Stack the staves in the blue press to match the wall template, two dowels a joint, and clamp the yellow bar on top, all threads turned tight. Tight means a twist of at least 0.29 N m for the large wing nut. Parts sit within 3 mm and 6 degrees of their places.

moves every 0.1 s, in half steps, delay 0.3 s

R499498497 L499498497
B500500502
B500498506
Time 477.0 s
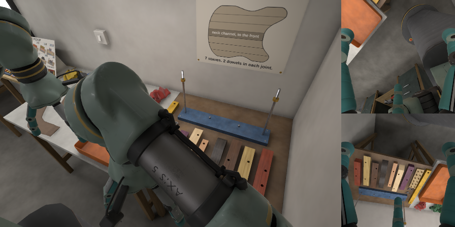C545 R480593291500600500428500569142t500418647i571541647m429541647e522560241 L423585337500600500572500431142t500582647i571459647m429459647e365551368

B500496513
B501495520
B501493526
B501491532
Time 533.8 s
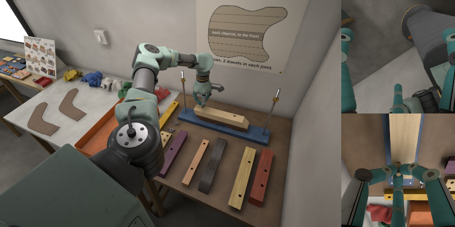C545 R526666433500600500415500447004t500490645i509505645m491505646e475578395 L358563271499600500560500580142t500582647i571459647m429459647e334529210

R500506496
R501516498t500508496i489494494m511493493
R501514498t500503499i496498498m504498498
Rt500499500i501500500m499500500
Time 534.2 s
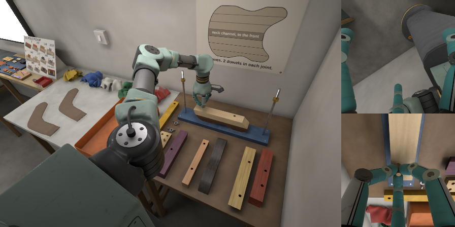C545 R526667433500600500415500447004t500490645i509505645m491505646e475578395 L358563271500600500560500580142t500582647i571459647m429459647e334529209

Rt500498500i502501500m498501500
Rt500497500i502501500m498501500
Rm498501500
Ri501501500
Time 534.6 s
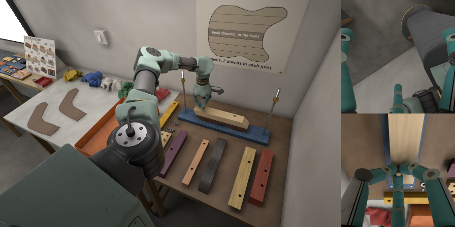C545 R526670433500600500415500447006t500489646i510506646m490506646e476580395 L358563271499600500560500580142t500582647i571459647m429459647e334529210

Rt500499500i501501500m498501500
R500492496t500498500i501501500m498501500
R499472494i502501501
R492448490t500497501i503502501m497502501
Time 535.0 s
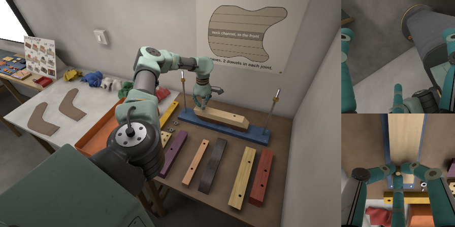C545 R526670433500600500415500447011t500486646i512507646m488507646e475580395 L358563271500600500560500580142t500582647i571459647m429459647e334529209

R465442473
R436454456
R412480441t500499500
R406502435
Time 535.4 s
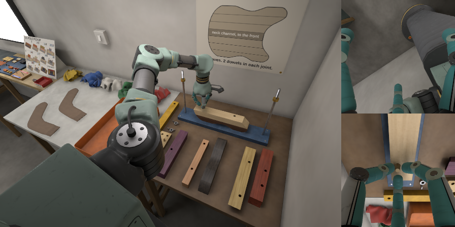C545 R525666433500600500415500447016t500484646i514508646m486508646e474577395 L358563271499600500560500580142t500582647i571459647m429459647e334529209

R406518432e408484478
R408526431
R408528431
R408530431
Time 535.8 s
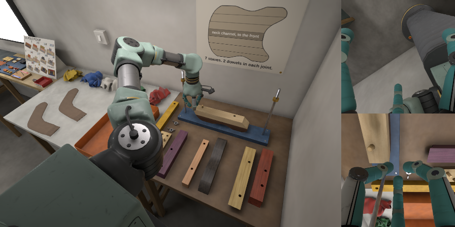C545 R511661424500600501415500447020t500482647i516509647m484509647e458569393 L358563271500600500560500580142t500582647i571459647m429459647e334529209

R408528431
R408528431
R412528436e421516456
R423532443e429518459
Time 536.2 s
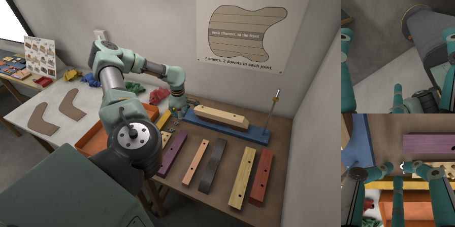C545 R494667411500600501415500447020t500482647i516509647m484509647e441568387 L358563271499600500560500580142t500582647i571459647m429459647e334529210

R447538460
R473538476
R492532490
hold
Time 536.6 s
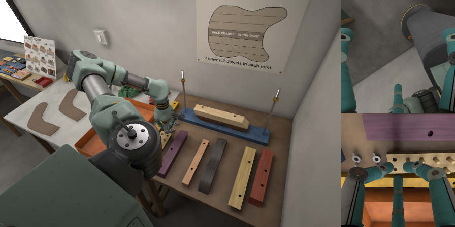C545 R477673399500600500415500447020t500482647i516509647m484509647e426571380 L358563271500600500560500580142t500582647i571459647m429459647e334529210

hold
hold
hold
R501510498
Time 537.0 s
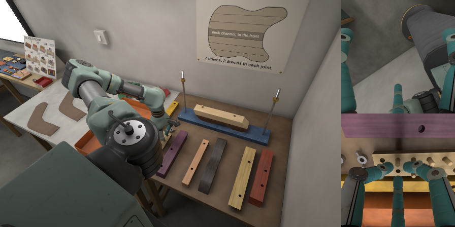C545 R473679396500600500415500447020t500482647i516509647m484509647e423575377 L358563271500600500560500580142t500582647i571459647m429459647e333528210

R501524498
R501532498
R503528499
R504518498
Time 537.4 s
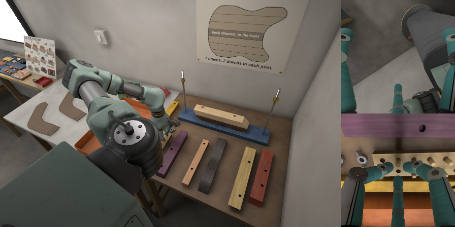C545 R473680397500600500415500447020t500482647i516509647m484509647e423576377 L358563271500600500560500580142t500582647i571459647m429459647e333528210

R501508498t500504500i496498500m504498500
R501502498t500505500i495497500m505497500
R501502498t500505500i495497500m505497500
R502500497t500505500i495497499m505497499
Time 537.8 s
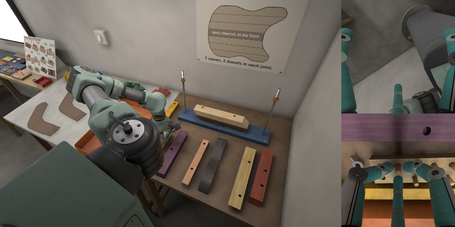C545 R473685397500600500415500447020t500482647i516509647m484509647e423581377 L358563271500600500560500580142t500582647i571459647m429459647e333528210

Rt500503499i496498498m504498498
Rt500507496i490494494m510494494
Rt500511493i485491490m515491490
Rt500512494i484491490m516491490
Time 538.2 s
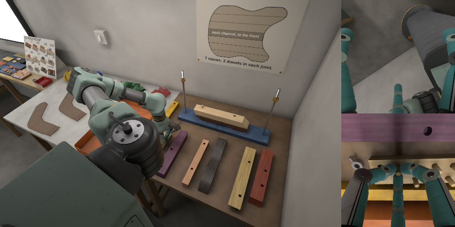C545 R473686397500600500415500447008t500488647i510506647m490506647e423582377 L358563271500600500560500580142t500582647i571459647m429459647e333528210

R501492498
R501470498
R506444499500502500500
R533432504500512500500
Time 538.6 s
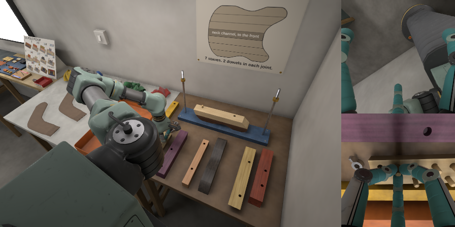C545 R473686397500600500415500447004t500490645i509505646m491505646e423582377 L358563271500600500560500580142t500582647i571459647m429459647e333528210

R565436509500524500500e545448530
R597452515500534500500e573464545
R613466518500540500500
R621474521500542500500
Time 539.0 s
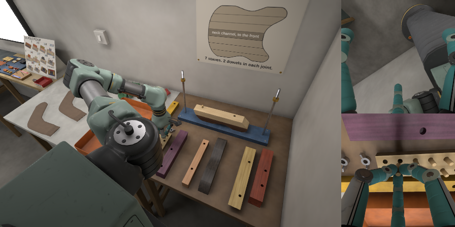C545 R477676397500600500413500451004t500490646i509505646m491505646e424575378 L358563271500600500560500580142t500582647i571459647m429459647e333528210

R622478519500542500500
R620478518500542500500
R619476517500542500500
R619476517500542500500
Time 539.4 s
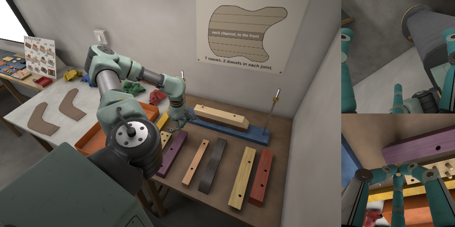C545 R497670401500600500403500475004t500490646i509505646m491505646e440571387 L358563271500600500560500580142t500582647i571459647m429459647e333528210

R619476517501542498500
R619476520501536498500
R618476519500530500500
R618476519502522501500
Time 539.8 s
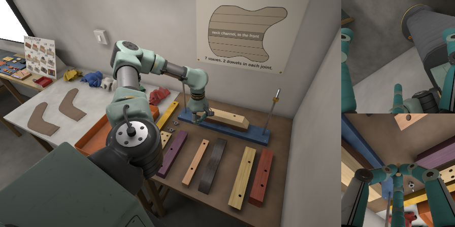C545 R520666405500600500400500502004t500490646i509505646m491505646e458572393 L358563271500600500560500580142t500582647i571459647m429459647e333528210

R619476517503516499500
R617476516501508498500
R610478516
R584496512
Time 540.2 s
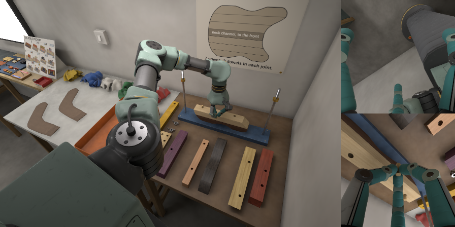C545 R542663409500600500402500521004t500490646i509505646m491505646e478575395 L358563271500600500560500580142t500582647i571459647m429459647e333528210

R552514507
R522516502
R507506500
hold
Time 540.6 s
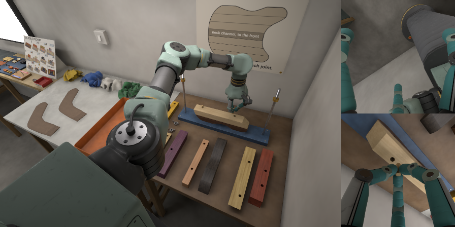C545 R561661413500600499403500523004t500490646i509505646m491505646e497577393 L358563271499600500560500580142t500582647i571459647m429459647e333528209

hold
hold
R502506497
R504514498
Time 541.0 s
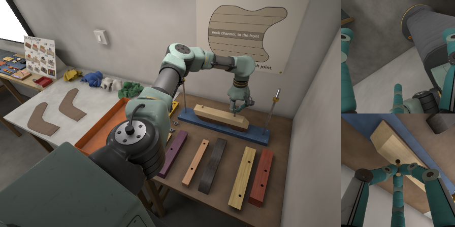C545 R563663413500600500403500523004t500490646i509505646m491505646e500579392 L358563271500600500560500580142t500582647i571459647m429459647e333529209

R504522498
R501520498
R499512497
hold
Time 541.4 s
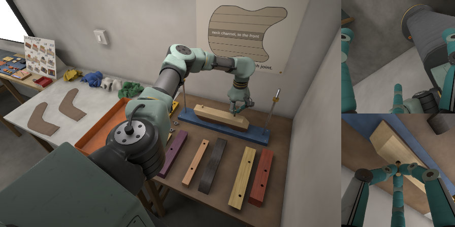C545 R563665413500600500403500523004t500490646i509505646m491505646e501580392 L358563271500600500560500580142t500582647i571459647m429459647e333528210

hold
hold
R501508498
R501516498t500508496i489494494m511494494
R502514497t500503498i496498498m504498498
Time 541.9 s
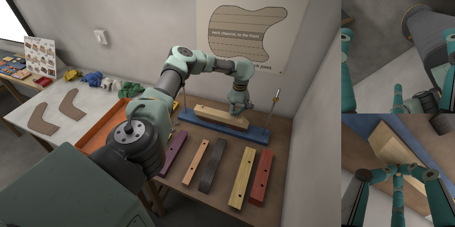C545 R563667413500600500403500523004t500490646i509505646m491505646e502581392 L358563271500600500560500580142t500582647i571459647m429459647e333528209

Rt500499500i501500500m499500500
R499498497t500498500i502501500m498501500
Rt500497500i502501500m497501500
hold
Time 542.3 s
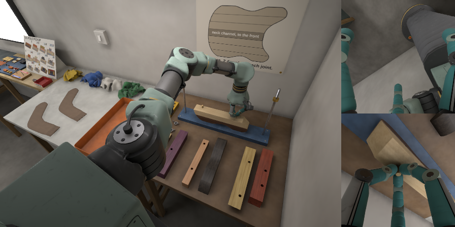C545 R563670413500600500403500523005t500490646i509505646m491505646e503582391 L358563271500600500560500580142t500582647i571459647m429459647e333528210

hold
hold
R500494496t500498500i503502500m498502500
R501472491t500497500m497502500
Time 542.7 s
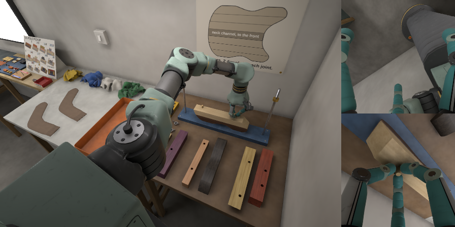C545 R563670413500600500403500523011t500486646i511506646m488506646e503582391 L358563271500600500560500580142t500582647i571459647m429459647e333528210

R501452479t500495500i504503500m496503500
R501448444t500488501i510506501m490506501
R504460406t500481501i517510501m483510501
R507474382499502502500t500477500i521512500m479512500
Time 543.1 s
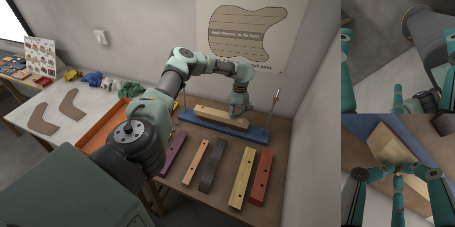C545 R563669413500600500403500523015t500484646i513508646m486508646e502582391 L358563271499600500560500580142t500582647i571459647m429459647e333528210

R511482375499504502500t500483500i516509500
R514490375499508502500
R516498376500510500500
R519508378500514500500
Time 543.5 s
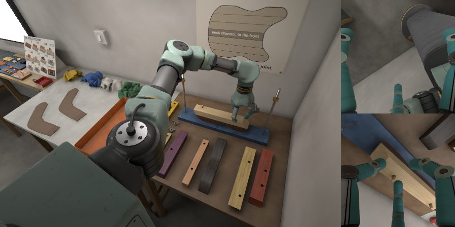C545 R564661399500600500403500523052t500465647i529517647m471517647e499575392 L358563271500600500560500580142t500582647i571459647m429459647e333528209

R523518380500518500500
R526526382500522500500
R527532385500522500500
R526536389500524500500
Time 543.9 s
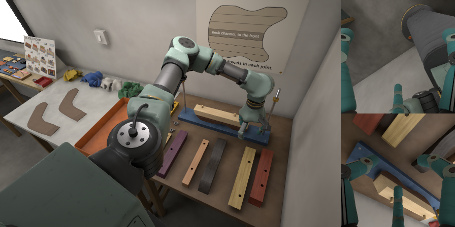C545 R567661376500600500404500529071t500456647i537522647m462522646e505573391 L358563271499600500560500580142t500582647i571459647m429459647e333528210

R524538400499522502500
R517542431500516500500
R509542463500508500500
R503530488
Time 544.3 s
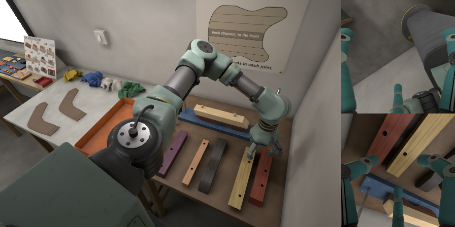C545 R572667355500600501410500543071t500456647i538522647m462522646e519575385 L358563271500600500560500580142t500582647i571459647m429459647e333528210

hold
hold
hold
hold
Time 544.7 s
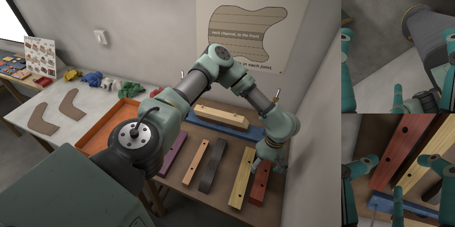C545 R574675346500600500413499549071t500456647i538522647m462522646e528577380 L358563271499600500560500580142t500582647i571459647m429459647e333529210

hold
hold
R502498497
hold
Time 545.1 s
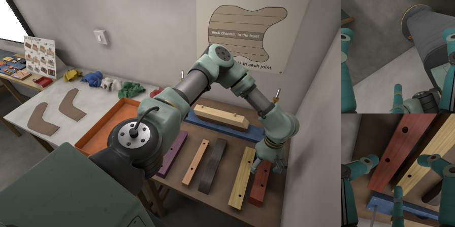C545 R574675346500600500413500549071t500456647i538522647m462522646e528577380 L358563271500600500560500580142t500582647i571459647m429459647e333529210

R500498496
R500498496
hold
hold
hold
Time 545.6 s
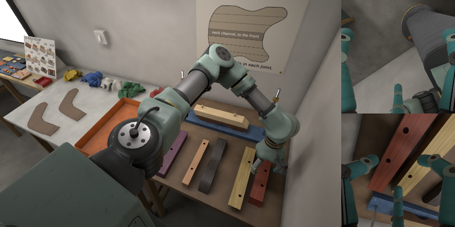C545 R574675345500600500413500549071t500456647i538522647m462522646e528577380 L358563271500600500560500580142t500582647i571459647m429459647e333528210

R498514499
R497532498
R497548498500502500500
R498554499
R500550500
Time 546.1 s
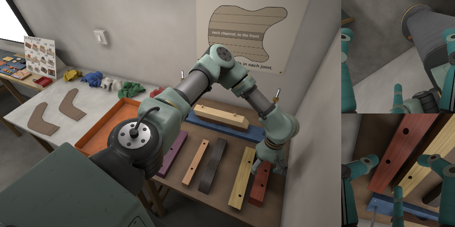C545 R574677345500600500413500549071t500456647i538522647m462522646e528578380 L358563271500600500560500580142t500582647i571459647m429459647e333528210

R501538498
R499522497
R499510497t500505500i496498500m503498500
Rt500512500i490494500m510494500
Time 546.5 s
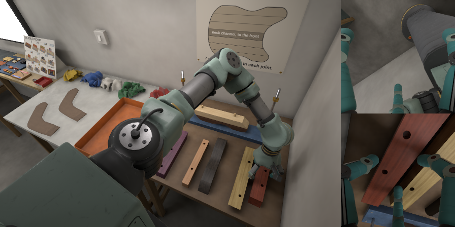C545 R574687346500600500413500550071t500456647i538522647m462522646e533579376 L358563271500600500560500580142t500582647i571459647m429459647e333528210

R499502497t500504499i495497499m505497499
Rt500507498i490494497m510494498
Rt500512496i487491495m513491496
R501498498t500514496i487491495m513491496
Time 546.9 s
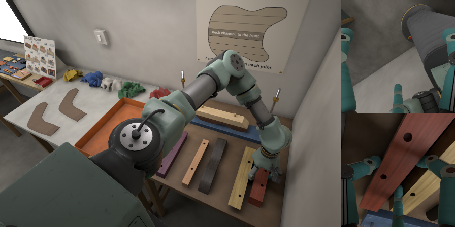C545 R574689346500600500413500550060t500462647i533519647m467519646e535580375 L358563271500600500560500580142t500582647i571459647m429459647e333529210

R501482498t500517496i489490496m511490496
R501454498i492490497m507490497
R491432506500494500500t500516496i495489498m505489497
R474424524500482500500m504489498
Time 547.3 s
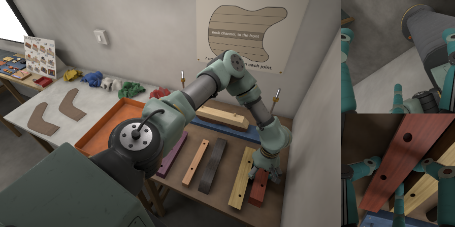C545 R574689345500600500413500550050t500462646i525518644m475518645e535580374 L358563271500600500560500580142t500582647i571459647m429459647e333529210

R456436541500470500500i496488498m504488498
R447452552500460500500
R441468557500456500500i497487497m503488497
R440474559500456500500
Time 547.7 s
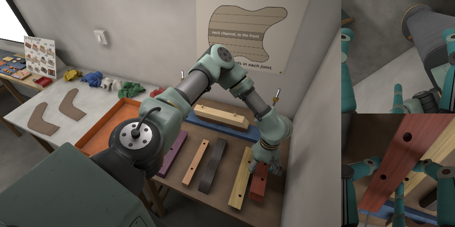C545 R571678348500600500410500544049t500462647i524517645m476517645e528578380 L358563271499600500560500580142t500582647i571459647m429459647e333529210

R439476561500456500500
R439476561500456500500i498488497m502488497
R437476560500456500500
R438474558500456500500i499488498m501488498
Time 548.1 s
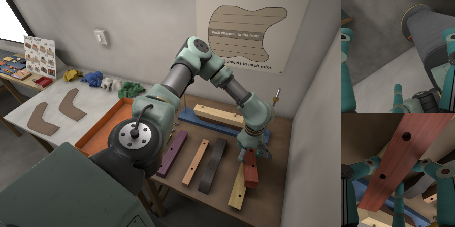C545 R560672360500600500402500518049t500461647i524516645m476516645e513574388 L358563271500600500560500580142t500582647i571459647m429459647e333528210

R438474558502456501500i490492496m509493496
R439474561502456501500
R442474563502456501500
R449474563500456500500
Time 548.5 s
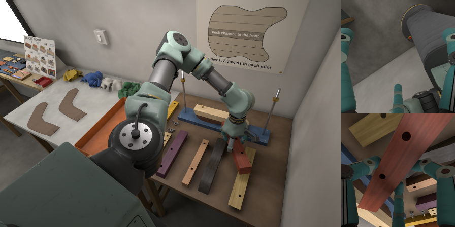C545 R548669371501600500401500489049t500460647i525516645m475516645e497569393 L358563271499600500560500580142t500582647i571459647m429459647e333528210

R462476566500456500500t500516496i495490497m505490497
R474476569500454500500i494491496m506491497
R490478574500456500500
R503478575500456500500
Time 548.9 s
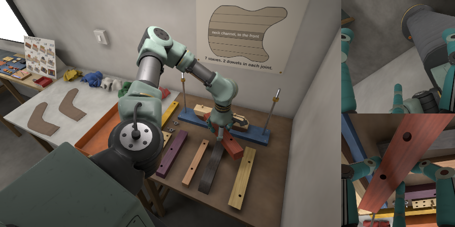C545 R537664384500600500408500461046t500462647i521517645m478517644e483565394 L358563271500600500560500580142t500582647i571459647m429459647e333528210

R515478578502456501500
R523478580502456501500
R528478581502456501500
R526478580501458498500
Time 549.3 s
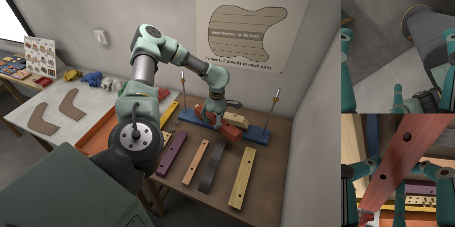C545 R535661398500600499423500436046t500461647i520517644m479517644e478563394 L358563271500600500560500580142t500582647i571459647m429459647e333528210

R523488566501464498500
R515506547501474498500
R510516522502486501500
R505510508
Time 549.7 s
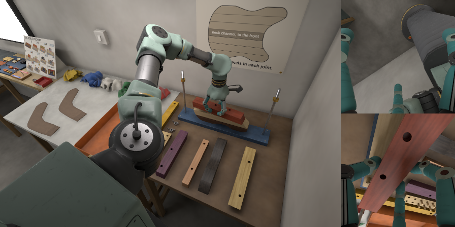C545 R540658414500600500445500417045t500461647i520517644m479517644e483563394 L358563271499600500560500580142t500582647i571459647m429459647e333528210

hold
R499496497
hold
hold
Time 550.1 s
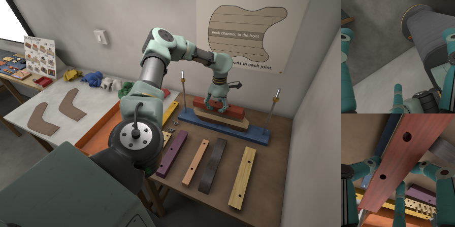C545 R542661419500600500452500412045t500461647i520517644m479517644e487566394 L358563271500600500560500580142t500582647i571459647m429459647e333529209

hold
R501498498i496491498
R501500498
R501504498
R501508498
